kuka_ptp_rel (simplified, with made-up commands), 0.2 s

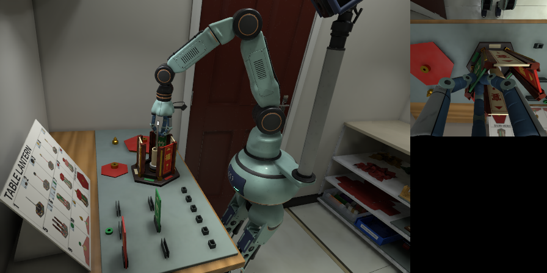R joints 21 15 114 1 46 -81, 395 -156 173, -1 -2 -100, 51 86 -2, 5, tips 0 -13 147, 8 6 145, -8 6 146. Torso joints 310. Base. Camera 664 823 626, -40 -82 -40, -92 38 13

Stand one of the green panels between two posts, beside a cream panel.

PTP_REL {A1 0.06, A2 -2.30, A3 -1.54, A4 -0.06, A5 3.84, A6 0.04}
GRIP(24.8)
SET_thumb({thumb_x 0.0, thumb_y -8.8, thumb_z 0.1})
SET_index({index_x 7.6, index_y 4.3, index_z 1.4})
SET_middle({middle_x -8.1, middle_y 4.3, middle_z 0.9})
